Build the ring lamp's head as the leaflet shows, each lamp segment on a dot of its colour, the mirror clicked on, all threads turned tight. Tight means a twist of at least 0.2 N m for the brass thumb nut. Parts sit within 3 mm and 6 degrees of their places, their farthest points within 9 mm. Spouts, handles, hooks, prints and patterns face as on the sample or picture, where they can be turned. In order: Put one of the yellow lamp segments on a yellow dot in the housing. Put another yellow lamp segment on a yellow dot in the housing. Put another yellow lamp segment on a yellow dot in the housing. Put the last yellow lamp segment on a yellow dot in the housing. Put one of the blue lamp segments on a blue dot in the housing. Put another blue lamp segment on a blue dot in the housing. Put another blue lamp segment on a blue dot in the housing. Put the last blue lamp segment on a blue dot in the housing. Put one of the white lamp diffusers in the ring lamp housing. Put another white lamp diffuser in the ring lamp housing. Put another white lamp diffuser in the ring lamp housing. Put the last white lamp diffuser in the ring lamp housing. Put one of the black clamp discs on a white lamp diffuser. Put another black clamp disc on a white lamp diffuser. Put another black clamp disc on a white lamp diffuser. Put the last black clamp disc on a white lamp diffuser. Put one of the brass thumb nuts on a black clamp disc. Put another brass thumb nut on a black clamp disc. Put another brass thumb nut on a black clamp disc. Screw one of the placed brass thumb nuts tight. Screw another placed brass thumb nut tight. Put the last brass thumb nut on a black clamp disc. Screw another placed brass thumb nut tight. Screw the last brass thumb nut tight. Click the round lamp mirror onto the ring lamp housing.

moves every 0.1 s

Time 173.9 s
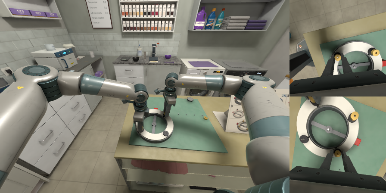C537 R538631371500600500482500598037e615556336 L494632340500600500526500597025e415540319

R500499499500428500500e498500501 L501499499500572500500
R500499499500428500500 L501499498499572500500
R499499499500429500500 L501499498499572500500
R499499499500429500500e498499501 L500500498499571500500
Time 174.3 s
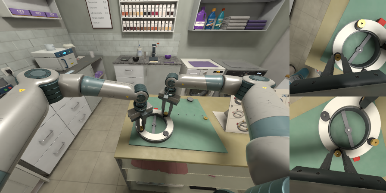C537 R538632372500600500414500551037e615556336 L494632341500600500590500543025e414543319

R499499499500429500500 L500500498499571500500
R500498499500428500500 L500500498499572500500e500508501
R500498499500428500500 L500500498500572500500
R500499499500428500500 L500500498500572500500
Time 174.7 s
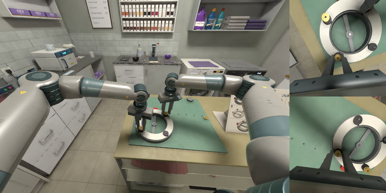C537 R538631372500600500405500468037e614556336 L494632341500600500592500461025e414545319

R499499498500429500500e498500501 L500500498500572500500
R499499498500436500500 L500500498500565500500
R499499499500457500500 L500500498500543500500
L500500498500521500500
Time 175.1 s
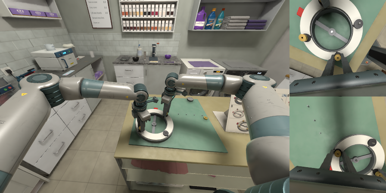C537 R538631372500600500446500416037e615555336 L494631340500600500547500412025e413547319

R500499499500493500500
hold
hold
R499498499500524500463 L499500498500476500512e501497500
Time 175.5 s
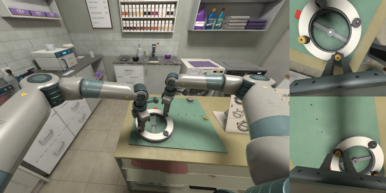C537 R538631372500600500448500415037e615555336 L494631340500600500546500411025e413547319

R499498499500548500500 L499500498500452500500
R499498499500565500500 L499500498500435500500
R499499499500570499500e499500501 L500498499500430500500
R499499499500571499500 L499498500500429500500
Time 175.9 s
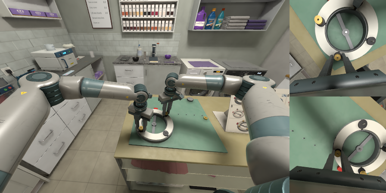C537 R537631372500600500404500472024e614556336 L494632340500600500594500465037e413546319

R499499499500572499500 L499499500500428500500
R499499499500572500500e498500501 L499500499500428500500e503494500
R500498499500572499500 L500499499500429500500
R500498499500572499500 L500499499500429500500
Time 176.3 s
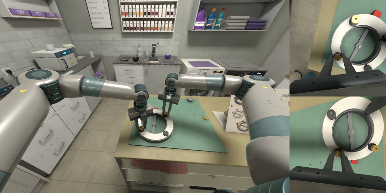C537 R537632372500600500416500555024e614556336 L494632340500600500588500548037e414543319

R500498499500571499500 L499498499500429500500
R500498499500571499500e499501501 L499499498501428500500
R499498499500572499500 L499499498501428500500
R499498499500572500500e497498502 L499499498501428500500e503491499
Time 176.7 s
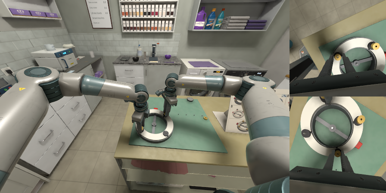C537 R538632372500600500486500599024e615556336 L494632340500600500522500598037e415541319

R499498499500572500500 L499499499500429499500
R499498499500571500500 L499499499500429499500
R499498499500571500500 L499499499500429500500e503491499
R499498499500572500500 L499499499500428500500
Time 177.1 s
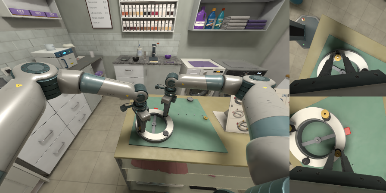C537 R538631372500600500565500576024e615556336 L494632340500600500441500581037e416538319

R499498499500572500500e499500501 L500499499500428500500
R499498499500572500500 L500499499500428500500
R499498499500571500500 L500499499500429500500
R499498499500571500500e498499501 L499499499500429500500e507487498
